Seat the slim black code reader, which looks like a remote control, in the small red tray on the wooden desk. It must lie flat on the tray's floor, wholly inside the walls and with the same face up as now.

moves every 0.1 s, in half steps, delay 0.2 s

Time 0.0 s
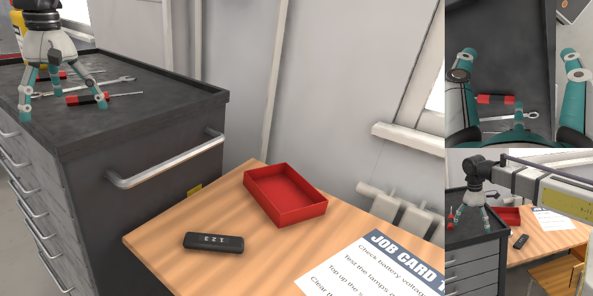C530 R418559393500600500400500494142t500418647i571541647m429541647e411498369

hold
R516500496500508500500t500504500i497498500m503498500
R539500488500522500500t500507500i494497500m506497500
R564500481500538500500t500510500i492495500m508495500
R582500476500550500500t500510500i491495500m509495500
R593500473500554500500t500509500i491495500m509495500
R596500471500556500500t500507500i491495500m509495500
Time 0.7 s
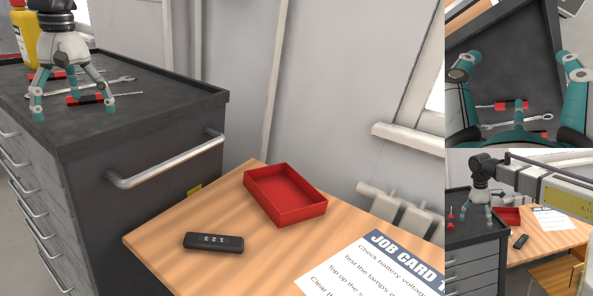C530 R431559389500600500402500520127t500429647i562536647m438536647e421498366

R595500473498556499500t500505500i491495500m509495500
R595500473499556498500t500505500i491495500m509495500
R595500473501556498500t500506500i491495500m509495500
R596500471500556500500t500507500i497498500m503498500
R596500471500556500500t500508500i497498500m503498500
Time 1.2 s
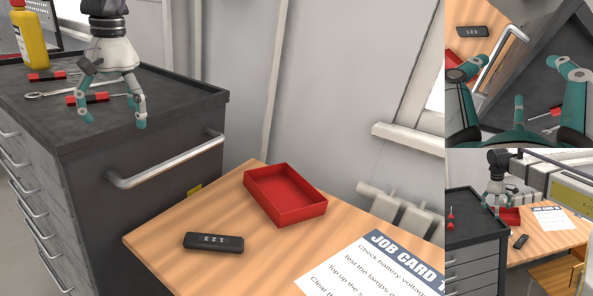C530 R454559383500600500422500563102t500438647i550529647m450529647e439498362

R595500473499554498500t500508500i497498500m503498500
R595500473499554498500t500503500i489494499m511494499
R595500473500556500500t500497500i500500499m500500499
R596500471500556500500t500499500i501500500m499500500
R593500473498556499500i501500500m499500500
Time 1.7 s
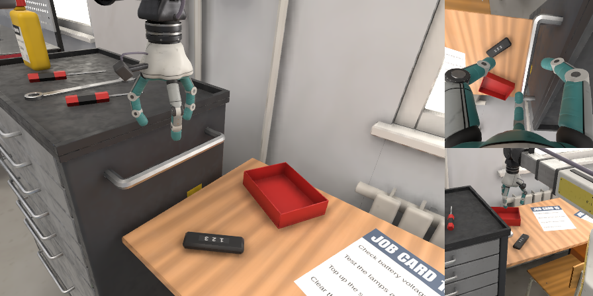C530 R483559374500600500469500595083t500446647i541524646m459524646e466498355

R579500477499548498500t500504499i501501500m499501500
R561500482501534498500
R534500489500520500500t500502500i501501500m499501500
R511500497500508500500
R502500501
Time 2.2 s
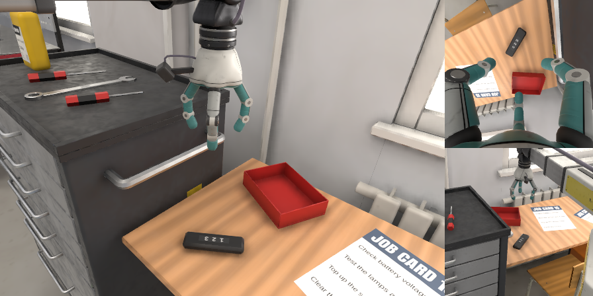C530 R501559369500600500506500600086t500449646i544525646m456525646e482498352

hold
hold
R500502500
R498510499e498510499
R498520499e498520499
R500528500e500528500
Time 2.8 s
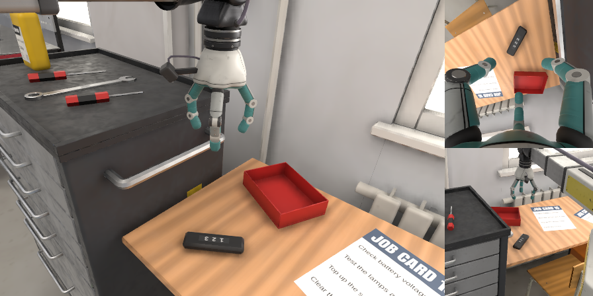C530 R502560369500600500507500600086t500449647i544526646m456526646e483498352

R500536500e500536500
R500546500e500542500
R500554500e500544500
R500556500e500544500
R500556500e500544500
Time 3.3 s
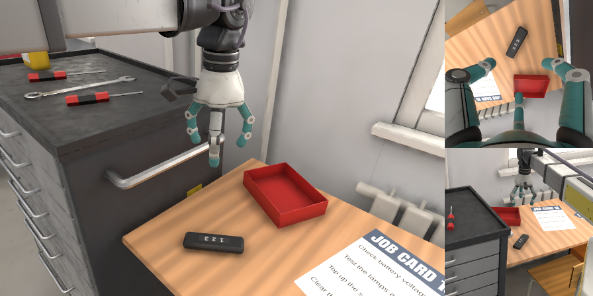C530 R502570369500600500507500600086t500449647i544526646m456526646e483509352

R500558500e500544500
R500556500e500544500
R500558500e500544500
R500558500e500544500
R500558500e500544500
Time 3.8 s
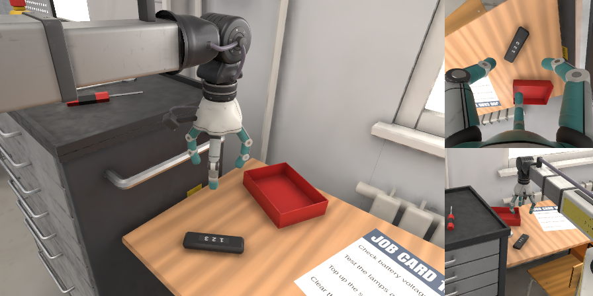C530 R502583369500600500507500600086t500449647i544526646m456526646e483521352

R500558500e500544500
R500558500e500544500
R500556500e500544500
R500556500e500544500
R500558500e500544500
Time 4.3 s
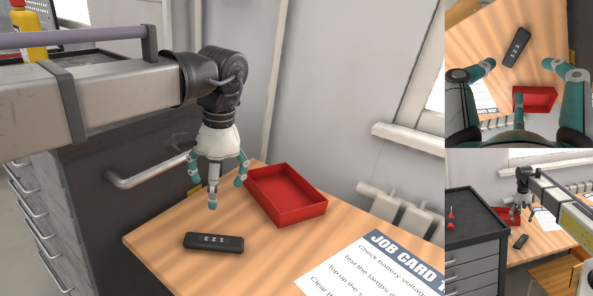C530 R502595369500600500507500600086t500449647i544526646m456526646e483534352

R500558500e500544500
R500558500e500544500
R500558500e500544500
R500558500e500544500
R500558500e500544500
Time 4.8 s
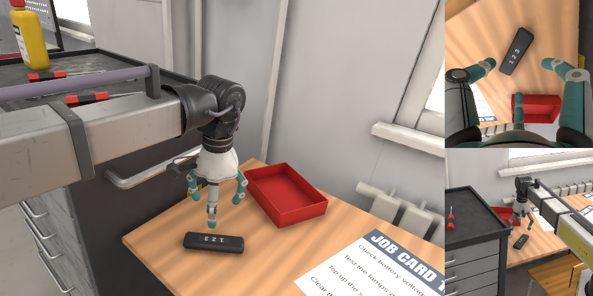C530 R502608369500600500507500600086t500449647i544526646m456526646e483546352

R500556500e500544500
R500552500e500544500
R500542500e500544500
R500530500e500530500
R500516500e500516500
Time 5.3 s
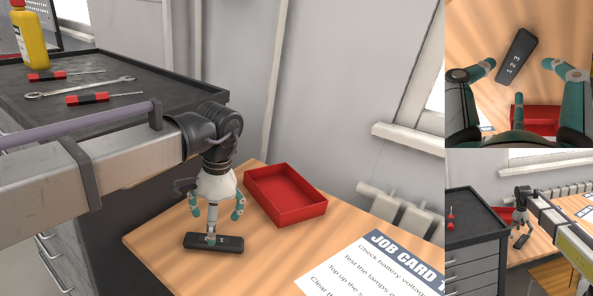C530 R502620369500600500507500600086t500449647i544526646m456526646e483558352

R500504500
hold
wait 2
R500502500
R500514500e500514500
R500528500e500528500
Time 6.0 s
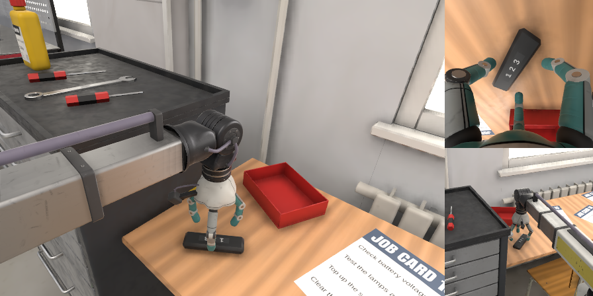C530 R502622369500600500507500600086t500449647i544526646m456526646e483560352

R500534500e500536500
R500528500e500528500
R500514500
hold
hold
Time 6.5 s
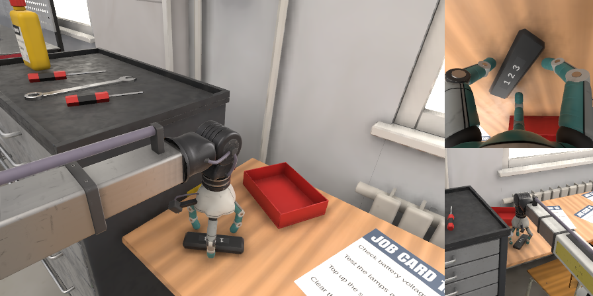C530 R502629369500600500507500600086t500449647i544526646m456526646e483567352

Rt500502500i498499500m502499500
Rt500505500i495497500m505497500
Rt500509500i492495500m508495500
Rt500511500i491494500m509494500
Rt500511500i490494500m510494500
Ri490495500m510495500
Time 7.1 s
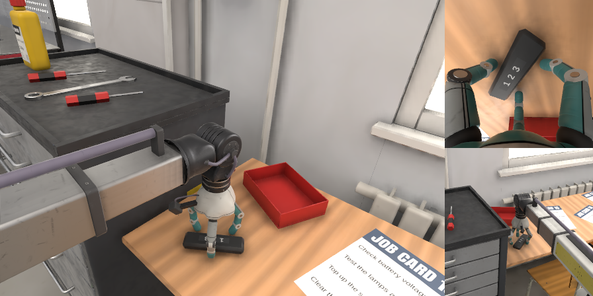C530 R502629369500600500507500600073t500455647i539522647m461522647e483567352

Rt500504499i495497499m505497499
Rt500507498i493495498m507496498
Rt500511496i491493496m509493496
Rt500511497m508493497
Rt500513497i491492497m509491497
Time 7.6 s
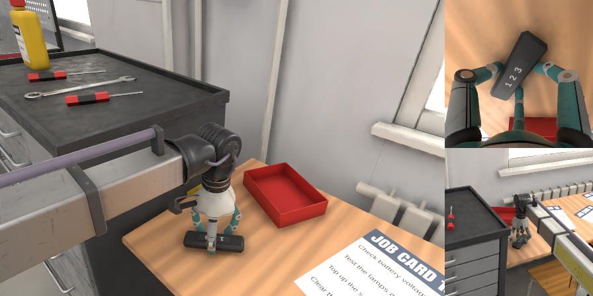C530 R502629369500600500507500600056t500462647i530519646m470518646e483567352

Ri493492498m507492498
Rt500512497i494491498
Rm506491498
hold
R500498500
R500488500t500512497i495491498m505490497e499488502
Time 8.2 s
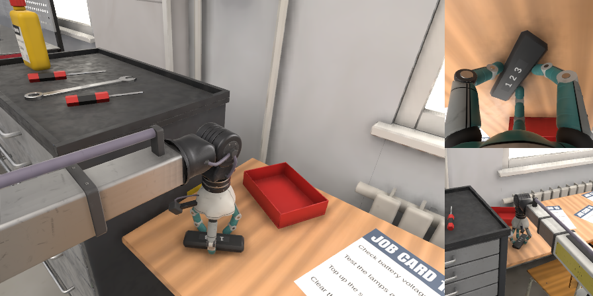C530 R502629369500600500507500600052t500462646i527517645m473518646e483567352

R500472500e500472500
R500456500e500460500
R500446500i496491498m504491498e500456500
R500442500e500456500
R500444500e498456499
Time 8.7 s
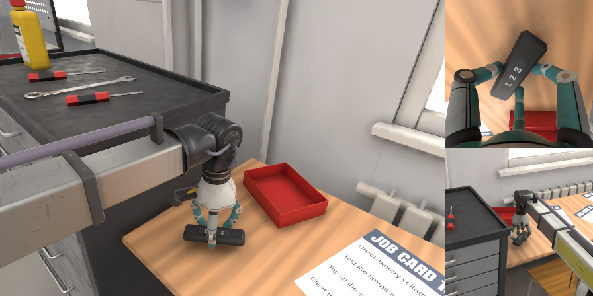C530 R502621369500600500507500600052t500462647i527517646m473517646e483559352

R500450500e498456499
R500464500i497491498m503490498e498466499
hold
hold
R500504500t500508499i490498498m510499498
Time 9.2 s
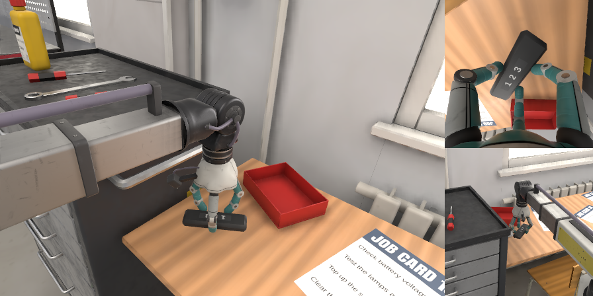C530 R502611369500600500507500600047t500465646i526514645m473514645e483550352

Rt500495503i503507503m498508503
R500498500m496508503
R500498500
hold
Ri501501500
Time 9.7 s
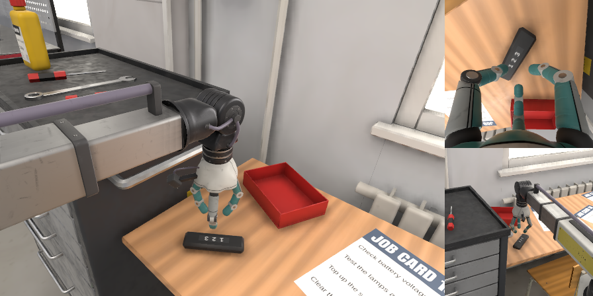C530 R502611369500600500507500600043t500470646i526514646m475514646e483550352

hold
Rt500498500i501501500m498501500
R502500499t500495500i504503500m495503500
R505500497500498500500t500492500i507504500m493504500
R502500499t500490500i509505500m491505500
Rt500489500i510506500m490506500
Rt500489500i510506500m490506500
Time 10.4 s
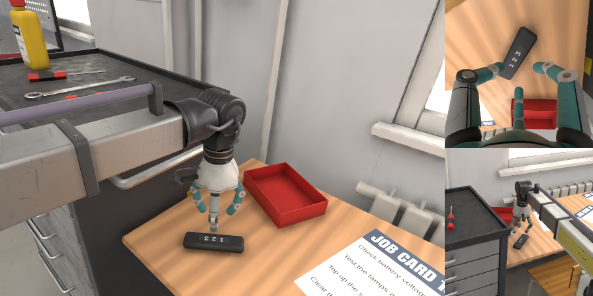C530 R503611368500600500507500600058t500462647i532519647m468518647e484550352

Rt500492500i508505500m492505500
Ri505503500
hold
R500504500t500499500
R500518500e500518500
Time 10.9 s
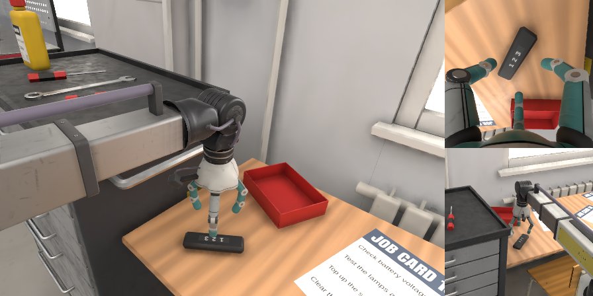C530 R502611368500600500506500600085t500450647i543525647m456525647e484550352

R500534500e500534500
R500544500e500542500
R500544500e500544500
R500534500e500534500
hold
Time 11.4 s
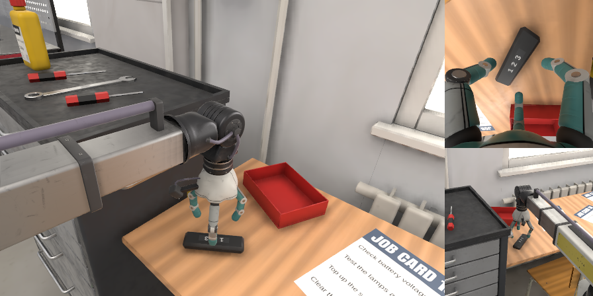C530 R502619368500600500506500600086t500449647i544526647m456526647e484556352

hold
hold
R500504500
R500518500e500518500
R500530500e500532500
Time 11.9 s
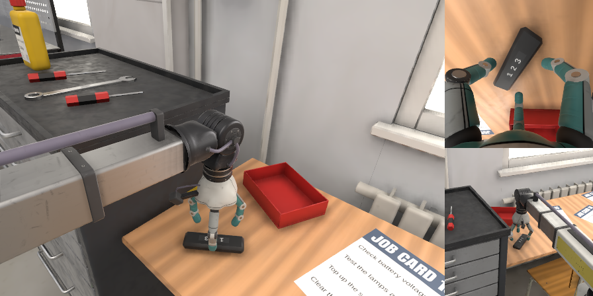C530 R502622368500600500506500600086t500449647i544526647m456526647e484560352

R500536500e500536500
R500528500e500528500
hold
hold
hold
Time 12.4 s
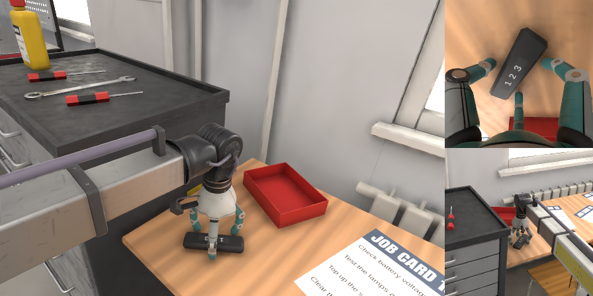C530 R502629368500600500506500600086t500449647i544526647m456526647e484567352

hold
Rt500501500
Rt500504500i497498500m503498500
Rt500508500i494496500m506496500
Rt500510500i491495500m509495500
Rt500511500i490494500m510494500
Rt500511500i489494500m511494500
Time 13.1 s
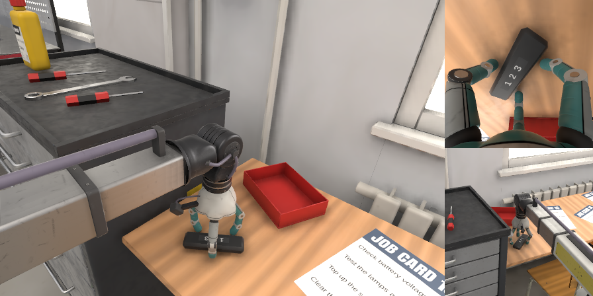C530 R502629368500600500506500600073t500456647i539523647m461523647e484567352

Rt500503499i497498499m503498499
Rt500506498i494496498m506496498
Rt500510497i491493497m510493497
Rt500511497i490492497m511492497
Rt500512498i489492497m511493497
Rt500513497m508493497
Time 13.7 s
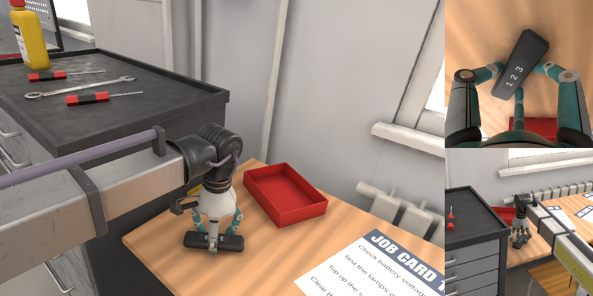C530 R503629368500600500506500600057t500463646i531519646m470519646e484567352

Ri493493497m506493497
Rt500512497i494492497m504492498
hold
hold
R500492500i495491498m504491498e500494500
R500478500e500480500
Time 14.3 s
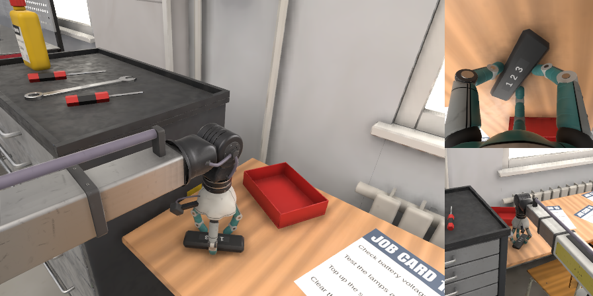C530 R503629368500600500506500600051t500463647i526518645m474518645e484567352

R500462500i496490498e500464500
R500450500e500456500
R500444500e500454500
R500444500e500456500
R500446500i497490498m503491498e500456500
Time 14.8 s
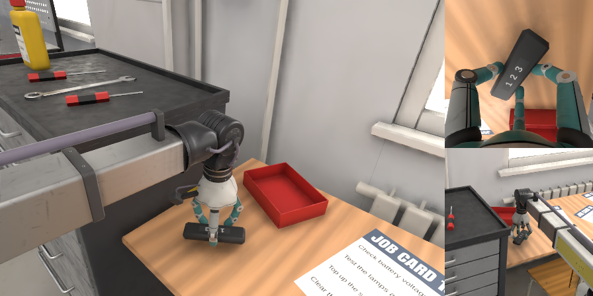C530 R503621368500600500506500600051t500463647i527518646m474517645e484560352

R500458500e500458500
R500476500
hold
Rm502491499
hold
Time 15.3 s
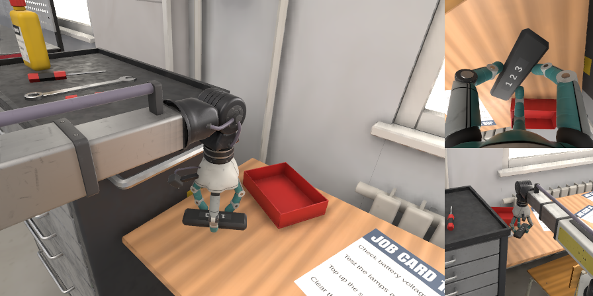C530 R503611368500600500506500600051t500462647i527517646m473517645e484550352

Ri492494497m507494497
R502500501
R516500515500510500500
R537500531500524500500
R557500549500536500500
